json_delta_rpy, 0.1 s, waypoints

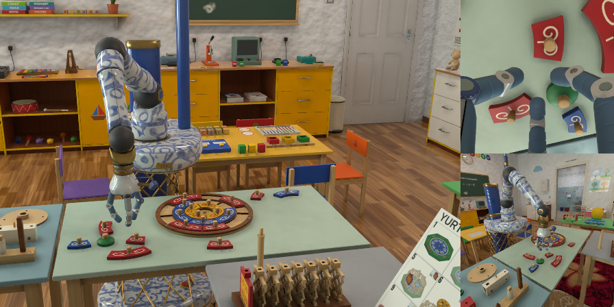R 532 -108 815, -1 1 -100, 61 -79 -1, 32, tips 0 -24 146, 21 12 147, -21 12 147. Base. Camera 1974 -112 1480, -93 21 -31, 21 98 1

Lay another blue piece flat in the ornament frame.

{"arm": {"position": {"x": 9.8, "y": -56.5, "z": -0.6}, "rotation": {"roll": -0.6, "pitch": -0.2, "yaw": -23.0}, "thumb": {"thumb_x": 0.0, "thumb_y": -0.1, "thumb_z": 0.0}, "index": {"index_x": -0.1, "index_y": 0.0, "index_z": 0.1}, "middle": {"middle_x": -0.1, "middle_y": 0.1, "middle_z": 0.0}}, "base": {"forward": -0.1, "left": -0.1, "turn_left": 0.0}}
